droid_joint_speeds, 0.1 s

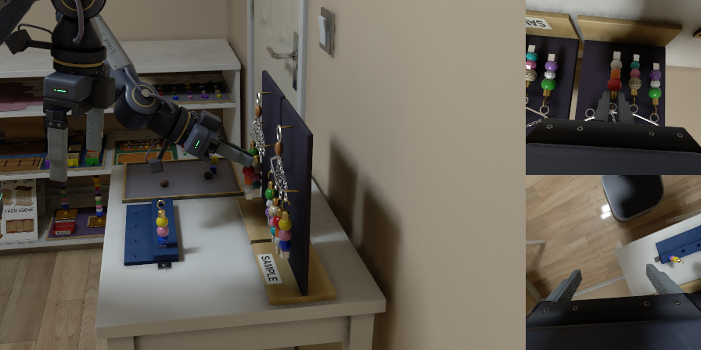R joints 1 7 -4 99 -19 80 18, 377 -312 268, -11 2 -99, 30 95 -2, 110. L joints -34 58 -8 92 -121 37 132, 647 -30 141, 87 -1 -50, 1 100 0, 11. Torso joints 515. Base. Camera 486 -1196 594, 15 91 -38, 99 -16 0

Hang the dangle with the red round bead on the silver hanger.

[0.00, 0.00, 0.00, 0.00, 0.00, 0.00, 0.00, 0.00, 0.03, 0.03, -0.01, -0.08, 0.02, -0.05, -0.05, 1.00, 0.000, 0.000, 0.000, 0.00]
